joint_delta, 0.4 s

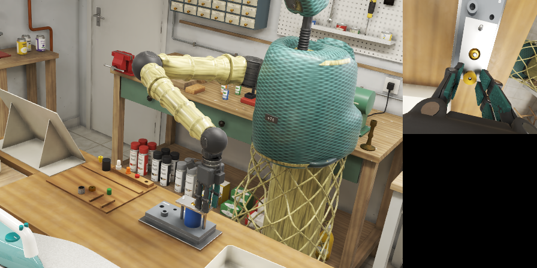R joints 99 17 75 99 -83 -77 -13, 691 109 144, 0 0 -100, -100 -5 0, 37. Torso joints 688. Camera 1878 1053 1042, -70 -59 -39, -67 74 9

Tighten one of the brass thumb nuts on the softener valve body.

R484503516500485486022500 T503
